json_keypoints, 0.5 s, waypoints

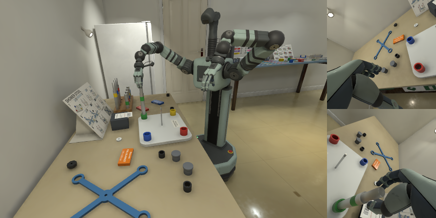R 594 -190 261, 2 2 -100, 78 62 2, 35, tips 13 15 104, 20 63 105, 5 63 105, -9 34 52. L 473 235 294, 0 0 -100, -100 0 0, 81, tips 13 10 103, 18 -89 104, 3 -89 105, -11 -90 102. Base. Camera 1181 650 521, -62 -67 -40, -72 70 -5
{"right": {"points": [591.7, -192.0, 380.9, 572.2, -207.1, 260.3, 615.1, -172.8, 261.6], "thumb": [12.7, 15.2, 104.4], "index": [20.3, 62.7, 105.3], "middle": [5.0, 62.8, 105.5], "ring": [-8.6, 34.3, 51.8]}, "left": {"points": [473.3, 234.9, 414.1, 422.8, 234.9, 294.2, 523.4, 234.9, 293.9], "thumb": [12.6, 10.3, 103.3], "index": [17.7, -89.0, 104.3], "middle": [3.4, -89.5, 105.3], "ring": [-10.5, -90.1, 102.1]}, "base": [0.0, 0.0, 0.000]}

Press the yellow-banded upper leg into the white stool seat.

{"right": {"points": [598.8, -222.3, 428.1, 577.2, -235.9, 307.5, 624.3, -205.0, 308.7], "thumb": [12.8, 14.9, 104.1], "index": [20.2, 63.6, 105.5], "middle": [5.0, 63.6, 105.7], "ring": [-8.6, 33.3, 54.8]}, "left": {"points": [473.2, 235.4, 414.0, 422.6, 235.3, 294.1, 523.2, 235.3, 293.9]}}
